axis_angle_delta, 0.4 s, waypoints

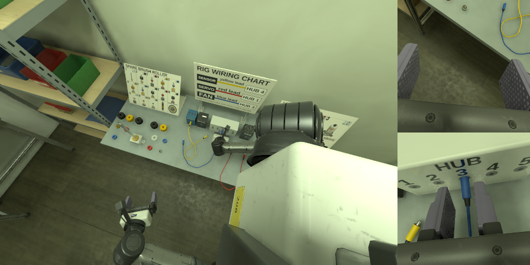R 142 -470 81, -1 -80 -60, -100 1 0, 26. L 398 23 314, 35 -71 -62, -89 -45 1, 94. Base. Camera 177 -57 962, 12 -39 -91, -96 -29 0

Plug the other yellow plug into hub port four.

right position: 3.4 2.2 2.0; rotation: 0.01 0.00 -1.00 12.4; gripper: 3.6
left position: 0.0 0.0 0.0
base: 0.0 0.0 0.0
